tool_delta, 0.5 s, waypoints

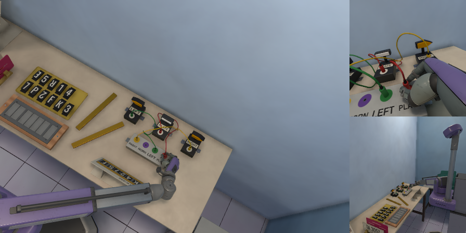R 168 1452 456, -43 64 63, 81 -3 59, 0, tips 19 39 120, 17 61 122, 7 32 70, -8 28 64, -17 31 56. Camera 1504, 14 90 42, 99 -15 0

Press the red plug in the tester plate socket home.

R503501498500500500500t495513495i502485495m500500500r500500499l501500501
